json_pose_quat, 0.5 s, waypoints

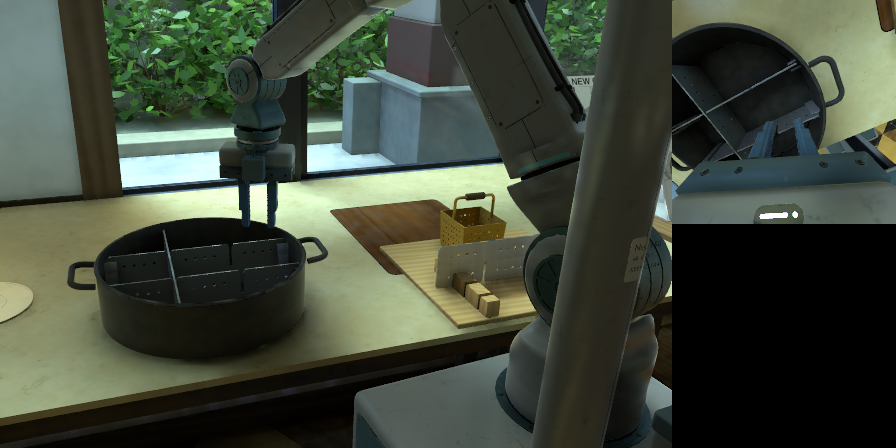R 550 210 154, 1 0 -100, -46 -89 -1, 30. Camera -374 491 535, 84 -38 -37, -40 -91 2
{"arm": {"position": [0.550, 0.210, 0.154], "rotation": [0.003, -0.972, 0.235, -0.002], "gripper": 0.030}}

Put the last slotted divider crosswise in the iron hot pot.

{"arm": {"position": [0.512, 0.016, 0.152], "rotation": [-0.001, -0.879, 0.476, 0.000]}}
